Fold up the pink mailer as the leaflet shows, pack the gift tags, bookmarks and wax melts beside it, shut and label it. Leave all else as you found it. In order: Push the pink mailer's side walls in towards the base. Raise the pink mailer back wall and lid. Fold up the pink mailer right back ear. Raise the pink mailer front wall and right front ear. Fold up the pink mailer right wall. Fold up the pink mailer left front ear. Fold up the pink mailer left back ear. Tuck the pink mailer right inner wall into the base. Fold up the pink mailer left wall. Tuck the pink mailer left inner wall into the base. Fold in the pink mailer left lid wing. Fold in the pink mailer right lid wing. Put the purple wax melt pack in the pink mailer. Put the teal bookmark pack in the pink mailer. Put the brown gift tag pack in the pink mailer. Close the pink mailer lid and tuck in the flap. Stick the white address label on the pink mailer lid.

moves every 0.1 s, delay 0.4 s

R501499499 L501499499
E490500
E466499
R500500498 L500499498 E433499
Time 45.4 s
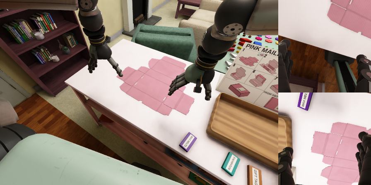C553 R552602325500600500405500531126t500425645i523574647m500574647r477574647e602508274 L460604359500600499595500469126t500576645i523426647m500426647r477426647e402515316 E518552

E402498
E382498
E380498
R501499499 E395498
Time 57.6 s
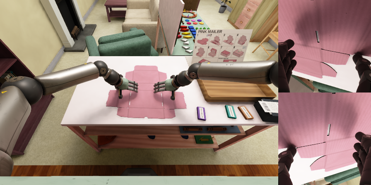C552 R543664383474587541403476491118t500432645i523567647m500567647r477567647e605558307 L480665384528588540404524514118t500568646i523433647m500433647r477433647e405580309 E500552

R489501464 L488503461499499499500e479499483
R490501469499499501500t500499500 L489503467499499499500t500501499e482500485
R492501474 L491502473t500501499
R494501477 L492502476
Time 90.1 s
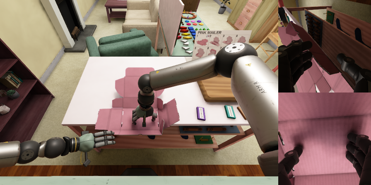C552 R507669329499600500400499500089t500445645i523552647m500552646r477552646e570558321 L462663297579554529443582500049t500534645i523467646m500467646r477467646e357569252 E500552

Rr500502501
Rm500503501
Ri500502500
Rm500504501
Rr500503501
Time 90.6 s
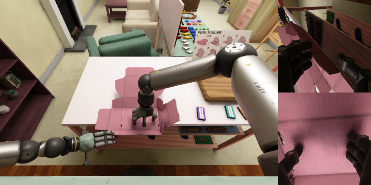C552 R507669329499600500400499500089t500445645i523553646m500552646r477552646e570558321 L462663297579554529443582500049t500534645i523467646m500467646r477467646e357569252 E500552

Ri500500501 L503498506
L507496516
Ri500499500m500505500 L509492525499501500500
L508488529498503501500
L507486529497505502500
Ri500499500 L506487526496506502500
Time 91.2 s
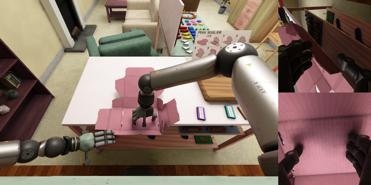C552 R507669329499600501400499500089t500445645i523554646m500552647r477552647e570558321 L462662298579554529443582500049t500534645i523467646m500467646r477467646e357569252 E500552

Rm500505500r500504500 L509488523496506501500
Rm500506500 L513490520495506500500
L517491515495506499500
L521492511496507499500e512498528
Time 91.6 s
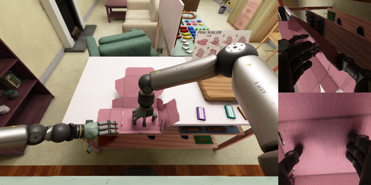C552 R507669329499600501400499500089t500445645i523553647m500552647r477552647e570558321 L465658309579556524442581500050t500535645i523467646m500467646r477467646e359569259 E500552

L523494504496507500500
Rm500506500 L524495499495507500500t500498500
L523499494496505500500
Rt500499501 L522501490498503499500
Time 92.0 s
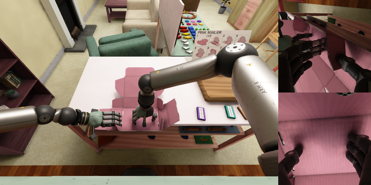C552 R507669329499600501400499500089t500446645i523553647m500552647r477553647e570558321 L470654317581558513442581500051t500536645i523467646m500467646r477467646e363569269 E500552

Rr500504500 L515502490
Rm500507500 L503502495t500498500
L488502501501499499500
L471503505501498498500
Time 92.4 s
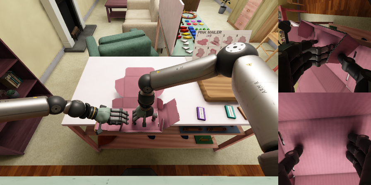C552 R507669329499600500400499500089t500446645i523553647m500552647r477553647e570558321 L480652317582558501442582500051t500536645i523467646m500467646r477467646e368569279 E500552

Rr500504500 L465505500502496498500
L472509488503495498500
Rt500498500 L484513477504495499500t500501500
L496515469504494500500
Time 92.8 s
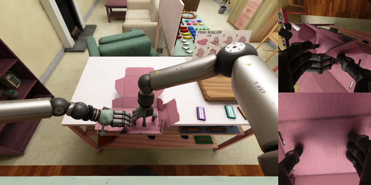C552 R507669329499600500400499500089t500446645i523553647m500553647r477553647e569558321 L481653315582557501443582500049t500534645i523467646m500467646r477467646e368570279 E500552

L507514469503494501500e496505487
L515511475503495501500e502509498
L522506485503496501500e505511506
L526501495502497501500
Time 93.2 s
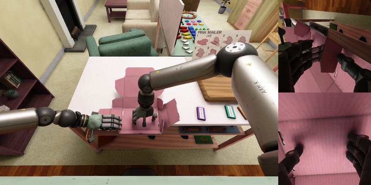C552 R507669329499600500400499500089t500446645i523553647m500553647r477553647e570558321 L469657311583554509445584500049t500534645i523467646m500467646r477467646e362570267 E500552

Rm500507499 L522493505501498500500
L514486512
Rt500497499m500507499 L506483516
Rm500500501 L501485518500501500500
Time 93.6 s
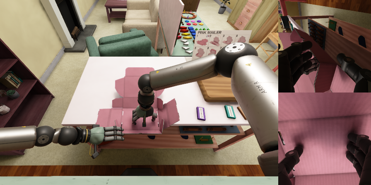C552 R507669329499600500400499500089t500446645i523553647m500553647r477553647e570558321 L474662300582555518445583500049t500534645i523467646m500467646r477467646e362573264 E500552

Rt500498500m500496501 L497488517499502500500
Rm500494500 L492492513498504500500
Rm500495500r500505501 L481495509498505501500
L466496507499506502500
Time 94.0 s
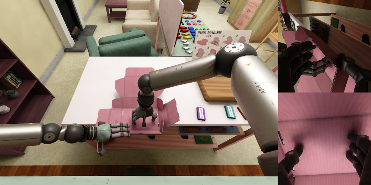C552 R507669329499600500400499500095t500445645i523553646m500558646r477553646e569558321 L481658304582554520445583500049t500534645i523467646m500467646r477467646e363574268 E500552

Ri500501501r500506501 L461497515500506503500
L467499528502504502500
Rt500499500 L474500540504502501500e503495510
Ri500502500 L479501546504500500500e506497516
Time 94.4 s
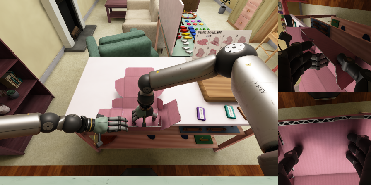C552 R507669329499600500400499500092t500445645i523552646m500554646r477552646e569558321 L477653310582555514444583501050t500535645i523467646m500467646r477467646e362570268 E500552

L483502550505500500500e509502520
Rt500499501i500502500r500507500 L487505551504500499500e513504526
L492507553503500499500
Ri500502500 L497507554503500499500
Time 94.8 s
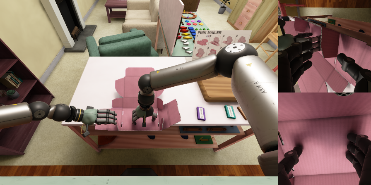C552 R507669329499600501400499500091t500445645i523552647m500553647r477552647e570558321 L462652321582557511442582507050t500535645i523467646m500467646r477467646e361566266 E500552

L501509552502501498500
Rt500499500 L505512546501501497500
Ri500502500 L511513536500502497500
L518513524499503496500
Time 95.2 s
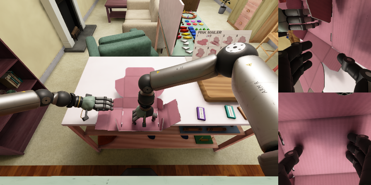C552 R507669329499600501400499500090t500445645i523552647m500553647r477552647e570558321 L456654340582555514444582511050t500535645i523467646m500467646r477467646e367567277 E500552

L526511513499504495500
Ri500502500 L532506504499505495500
L533500498501507497500
L531499493502509499500
